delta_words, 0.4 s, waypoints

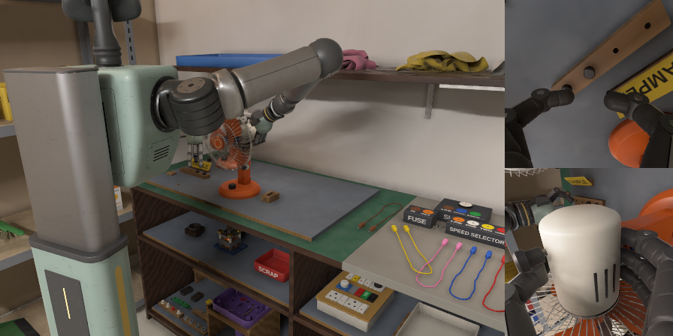R -38 348 1461, -62 59 52, 47 81 -35, 67, tips 0 -47 144, 23 36 146, 0 37 146, -23 38 146. L -257 506 1642, 0 100 0, -8 0 100, 28, tips 0 24 129, 23 -102 129, 0 -22 131, -23 -103 129. Base. Camera 1369, -1 31 95, 100 2 0

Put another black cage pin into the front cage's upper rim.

R left 1 down 6 near 2 tipnear 1 close 15t500548485i500476494m500475494r500475494 L down 6 tipaway 0t500500500i500500501m500500500r500500500 B500500500
